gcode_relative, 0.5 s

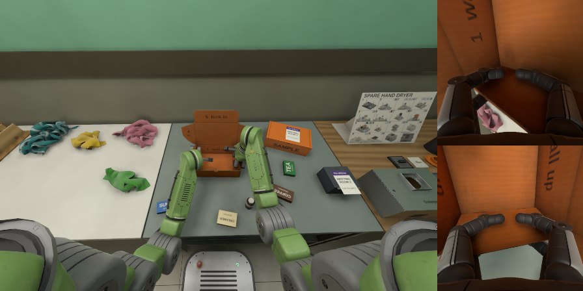R 570 -99 38, 24 12 -96, 97 -3 23, 15, tips 18 -15 131, 18 16 132, -18 15 131, -18 -15 131. L 591 129 28, 62 10 -78, -79 8 -61, 15, tips 18 15 131, 18 -16 131, -18 -15 131, -18 15 131. Base. Head 0 50. Camera 108 0 703, 65 0 -76, 0 -100 0

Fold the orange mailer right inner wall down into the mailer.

T1 G91 G1 X23.6 Y-10.0 Z2.5 A-13.7 B-22.4 C2.4 S14.2
T1 M100 (index) 0.0 -0.6 -1.3
T2 G91 G1 X-0.3 Y0.1 Z0.2 A0.0 B0.0 C0.0 S14.4
T2 M100 (middle) 0.0 1.2 0.0
T2 M100 (ring) 0.0 1.1 -1.1
